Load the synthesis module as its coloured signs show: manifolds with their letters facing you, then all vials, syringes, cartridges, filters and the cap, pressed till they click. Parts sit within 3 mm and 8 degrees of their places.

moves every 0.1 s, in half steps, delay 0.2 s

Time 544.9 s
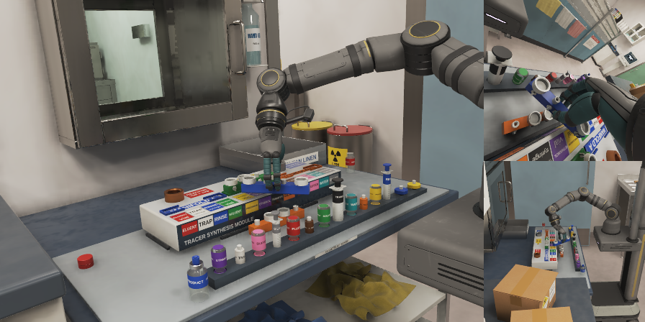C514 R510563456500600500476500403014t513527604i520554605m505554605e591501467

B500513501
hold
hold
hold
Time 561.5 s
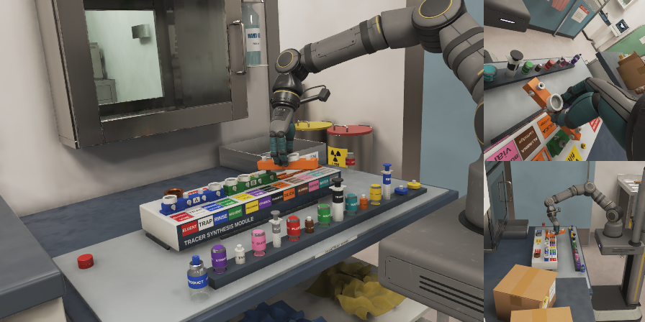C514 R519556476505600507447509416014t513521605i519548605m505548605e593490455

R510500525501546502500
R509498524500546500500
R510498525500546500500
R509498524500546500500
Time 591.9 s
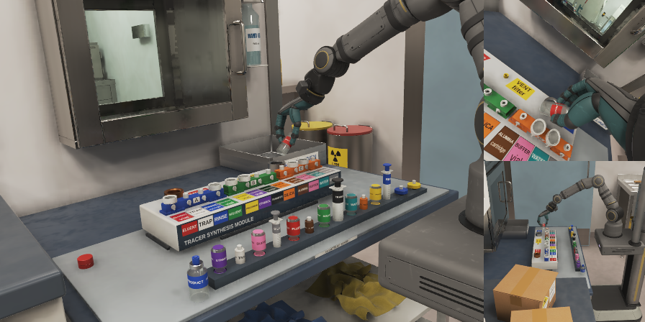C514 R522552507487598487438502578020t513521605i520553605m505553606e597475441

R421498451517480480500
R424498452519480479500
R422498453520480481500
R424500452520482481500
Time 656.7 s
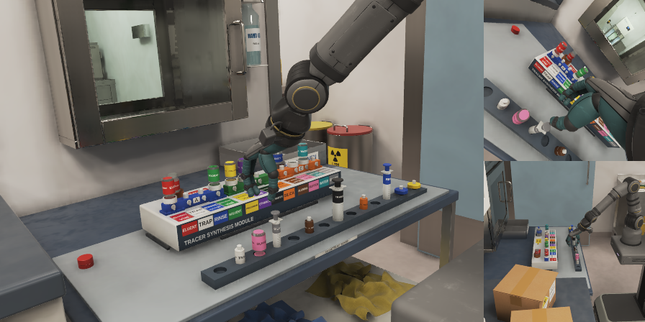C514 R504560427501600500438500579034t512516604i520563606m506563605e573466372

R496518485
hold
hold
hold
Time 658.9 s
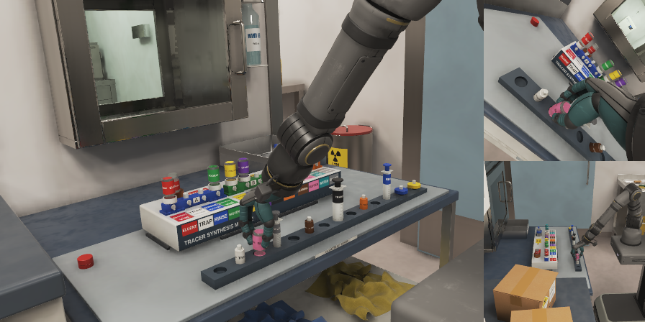C514 R502576419501600500438500579017t513524604i520552605m505554605e558471363

R500464503i498492497
R505428512
R508402525
R516390551
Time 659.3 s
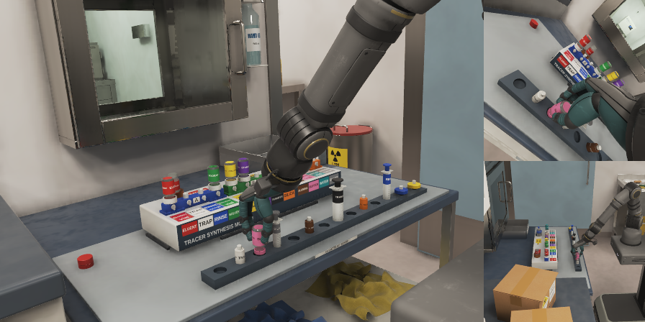C514 R502573419501600500438500579017t513524604i520552605m505554605e561470365

R525402578
R531430604
R537460620
R540482630
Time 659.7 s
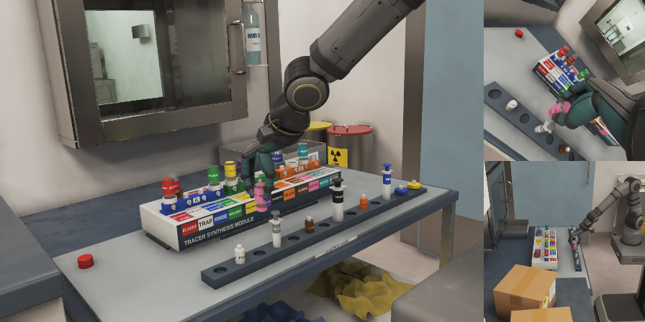C514 R505555428500600500439500579017t513524604i520552605m505554605e575465371

R543494633
R544498635
R543500633
R541500635503500500500
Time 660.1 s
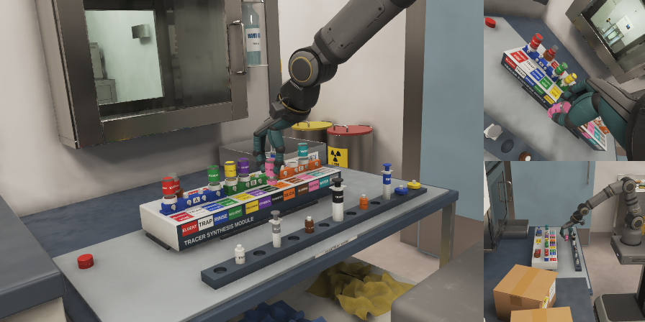C514 R511552450501600499438501579017t513524604i520552605m505554605e575466378

R542500632
R542500632
R542500632
R540500630
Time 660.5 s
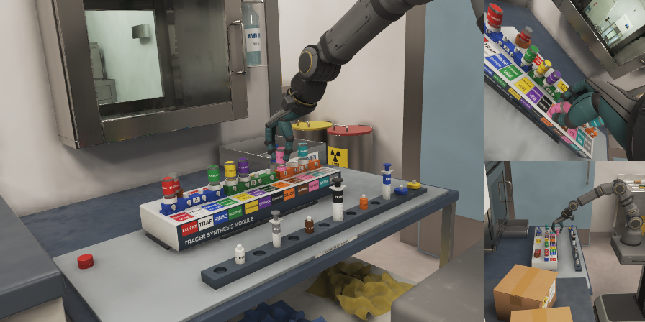C514 R518552473501600500438501579017t513524604i520552605m505554605e574472392

R538500622
R532500598
R523500569
R511504538
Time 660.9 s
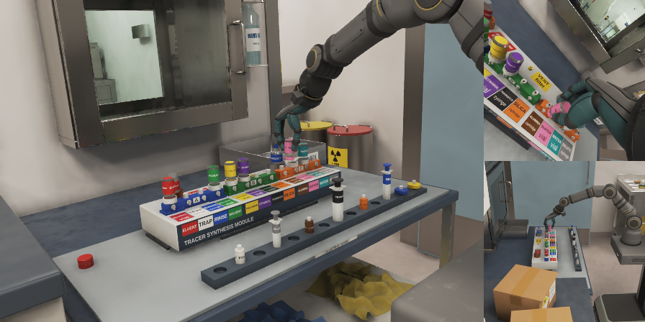C514 R524552495501600499438501579017t513524604i520552605m505554605e574481406

R504510517
R500512503t501515496
R500510500
hold
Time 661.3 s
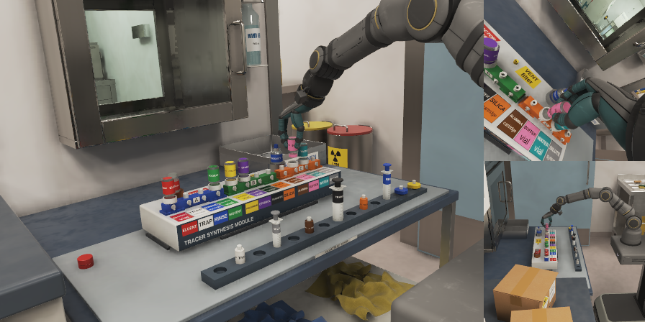C514 R526553501500600500438500579017t513524604i520552605m505554605e574488412

hold
hold
R497506497t501518494i499490497m500492497
R496512495t502523492i498488496m500489496
R496516495t502523491
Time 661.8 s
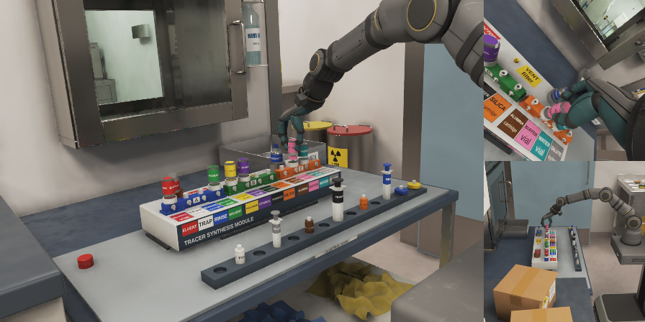C514 R526554501500600500438500579017t512524604i520552605m505554605e574488413

R499518498t503524491i498487495m500488495
R500522500
R500528503
R500530503i497487495
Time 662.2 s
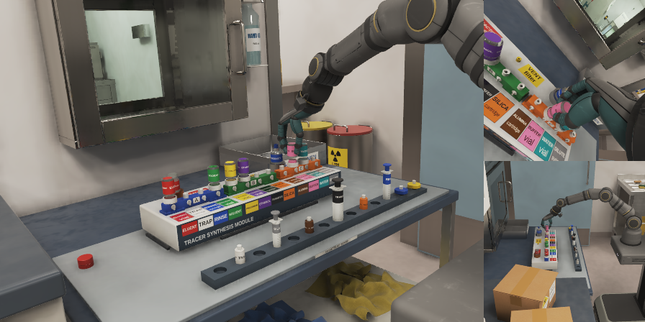C514 R526557501500600500438500579016t512524604i520552605m505554605e574488413

R500534500
R501534502
hold
hold
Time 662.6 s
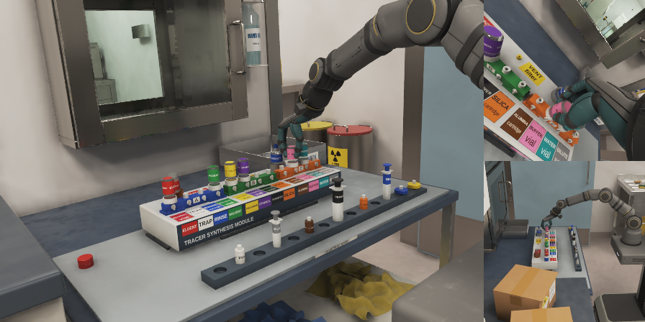C514 R526559501500600501438499579015t511524604i520551605m505554604e574489414

hold
R500512500t503519494i498491497m500491497
R500498500t501507498i499497499m500497499
R500494500t500499500i500501500m500501500
Rt500499500i500501500
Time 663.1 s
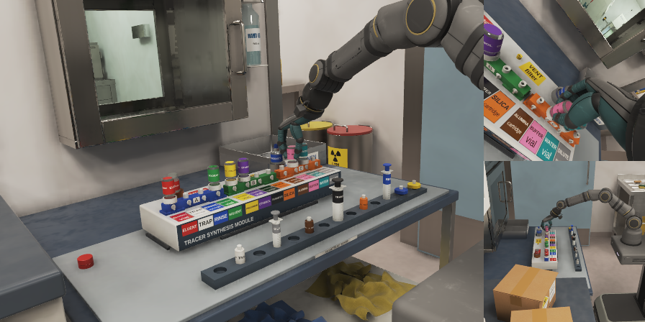C514 R525559501500600501438499579015t512524604i520550605m505553604e574489414

Rt500499500i500502500m500501500
R503494500t500498500i500502500m500502500
R503482500t500495500i500507500m500506500
R502464499t501494500i500509500m500508500
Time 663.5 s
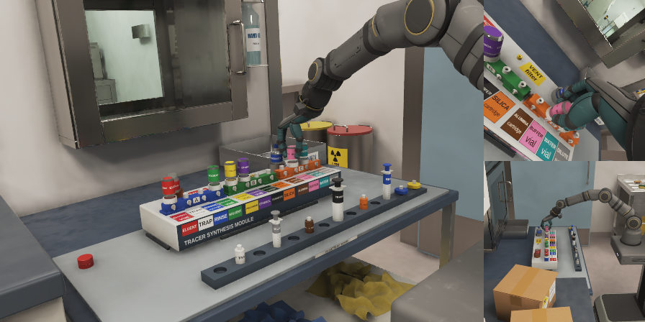C514 R525559501500600500438500579020t511521604i520553605m505555604e574489413

R504446489t501496500m500505500
R510436474m500502501
R520450442
R531470412
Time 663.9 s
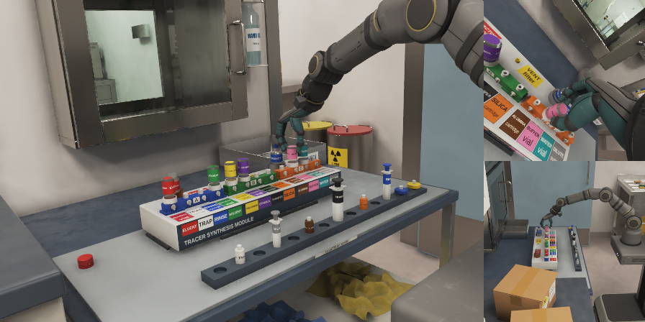C514 R526554501500600500438500579033t512516604i520561605m505563604e574487412

R538490386t501500500
R544498375
R546500371
R545504369
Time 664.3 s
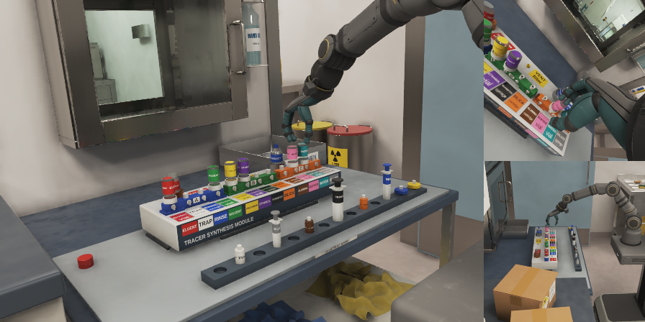C514 R530547488500600501438500579034t512516604i520562605m505563605e579476401

R543520373
R540540382
R533552405
R525550433
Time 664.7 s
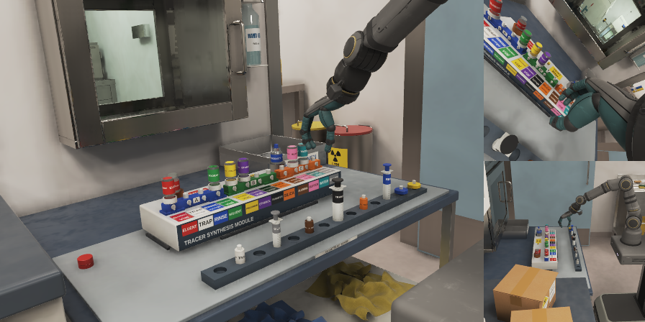C514 R538548466500600501438499579034t513516604i520562605m505563605e585466383

R515534464497500500500
R507518486
hold
hold
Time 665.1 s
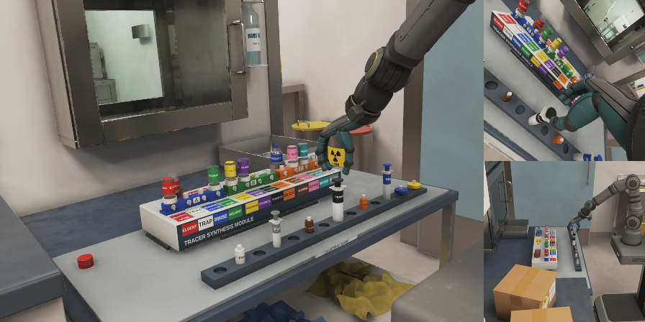C514 R543556452500600501438500579034t513516604i520562605m505563605e587464375

hold
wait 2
R500530500
R500558500
R500578500
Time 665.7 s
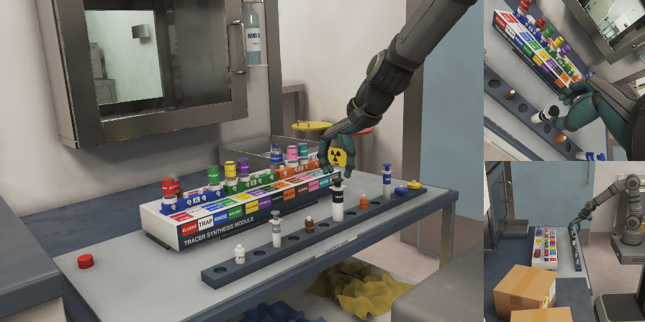C514 R543557452500600500438500579034t513516604i520562605m505563605e587464375

R501572502t500502500i500498500m500497500
R501548502t500504500i500496500m500495500
R501524502t500504500i500496500m500495500
R498508501t500504500i500496500m500495500
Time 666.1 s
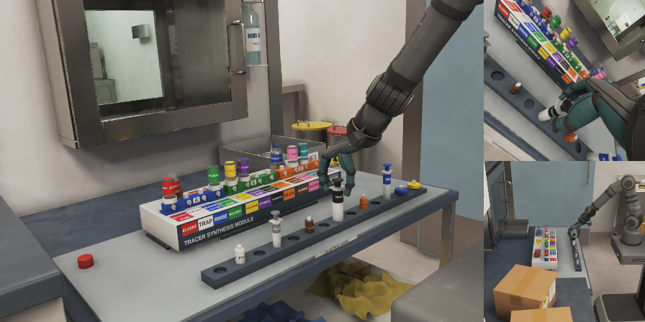C514 R543568451500600500438500579033t513516604i520562605m505562605e588466384

Rt500503500i500496500m500495500
Rt500503500i500496500m500495500
R500498500t500503500i500496500m500495500
Rt500504500i500496500m500495500
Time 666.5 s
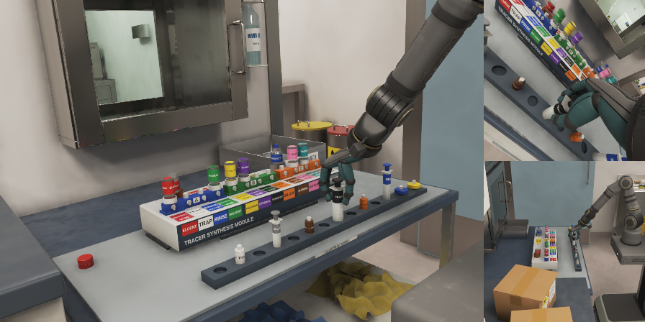C514 R543571452500600500438500579023t513521604i520557605m505556605e591467388

Ri500496500m500494499
Rt500499500i500496500m500500499
hold
Rt500507498i499499499m500496498
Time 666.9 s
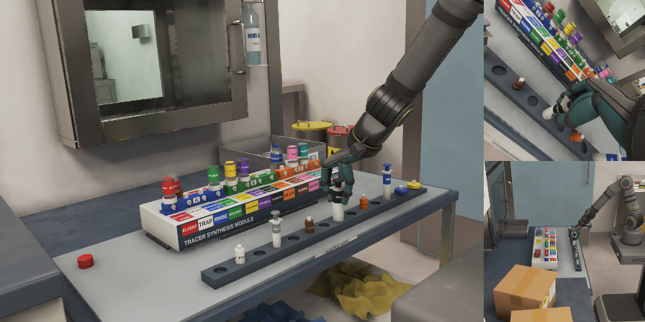C514 R543571451500600500438500579016t513523605i520552605m505551606e591467388

Rt501514497i499497499m500493498
R500494503t501512498i499498499m500494499
R500484503t500511497i499496499m500494498
R498468501
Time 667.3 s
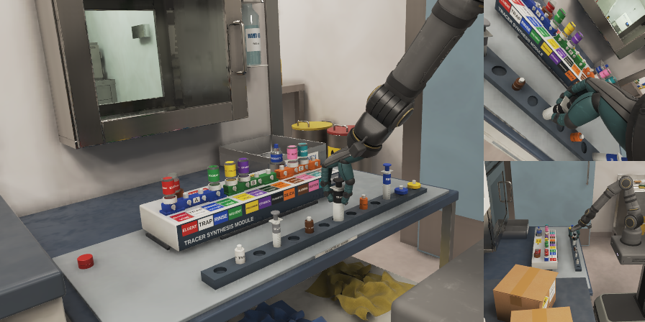C514 R543571451500600500438500579015t513523604i520551605m505550605e591467388

R497456503t500510497
R486446511
R469442526
R446440545
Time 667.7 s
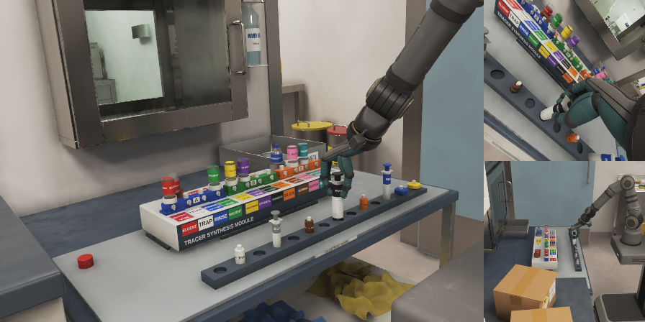C514 R543567452500600500438500579015t513524604i520552605m506551606e587466383

R426442561
R412444573
R406446578
R403448578
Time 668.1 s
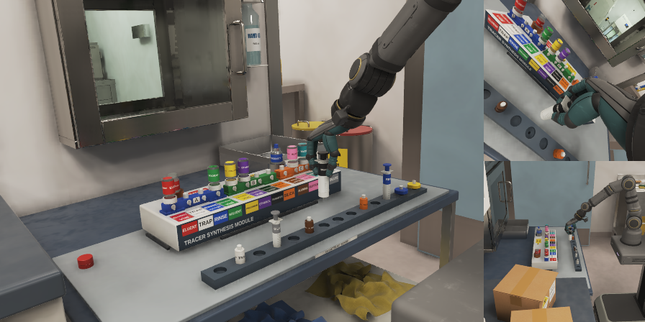C514 R535556458500600500438500578015t513524604i520552605m506551606e583466382

R403452578t500512497i500495498m499492497
R403464578t500513496i499494498m499492496
R409478575t500515496i499493498m499491496
R426490561i499494498
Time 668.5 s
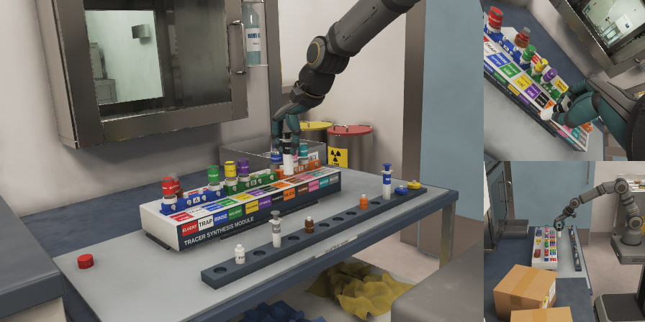C514 R518548471501600499438501579014t513524604i520551605m505550606e574471390

R448496543
R471504524
R489510512
R498512504
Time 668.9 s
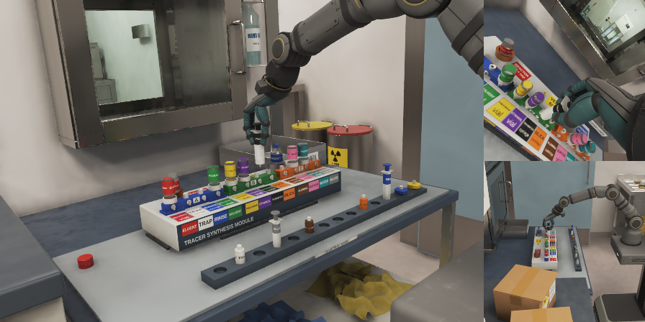C514 R505545482501600499438501579014t513524604i520551605m504550605e565480399

R501510502
hold
hold
hold
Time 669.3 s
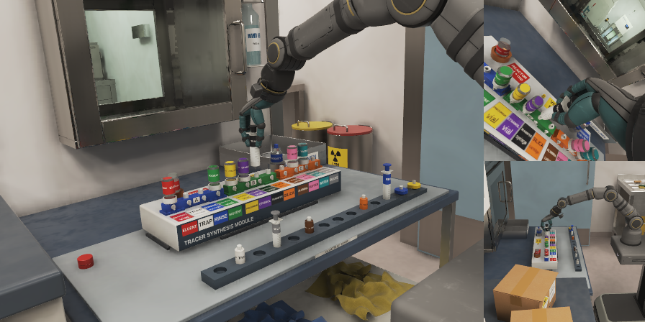C514 R503547483500600500438501579014t513524604i520551605m504550605e563482401

hold
R501504502
R503510503
R503516503
R503518503
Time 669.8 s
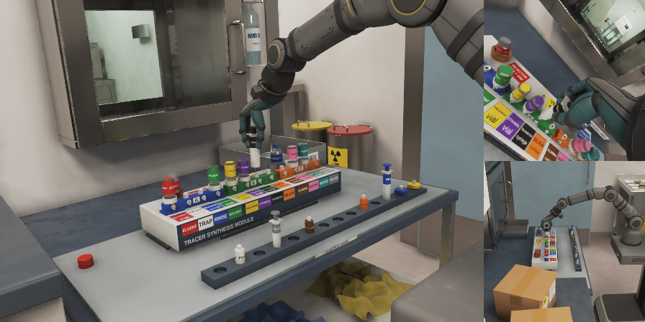C514 R503547483500600500438500579014t513524604i520551605m504550605e563482401

R501518502
R500516503
R498512501
hold
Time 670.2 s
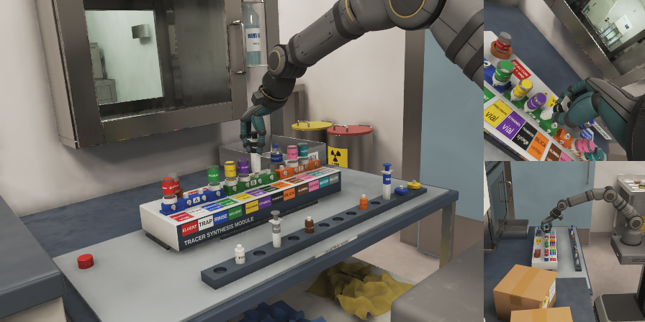C514 R503551484500600500438500579014t513524604i520551605m504550605e563483402

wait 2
Rt501521492i498491497m500488494
R498506501t501526489i498488495m500486492
R498510501t501527489i498487495m500485492
R498514501
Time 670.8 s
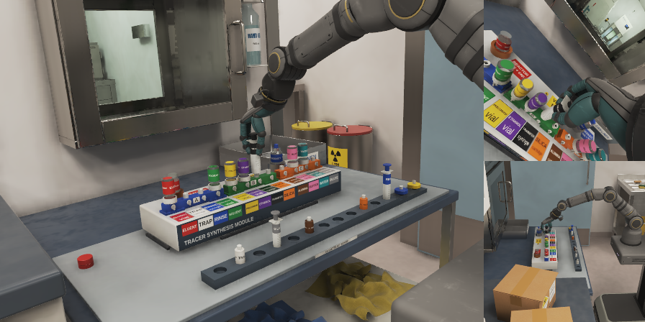C514 R503551484500600500438500579013t513525604i520551605m504550605e563483402

R500520500
R499526498
R500530500
R500534500t504528488m497485493
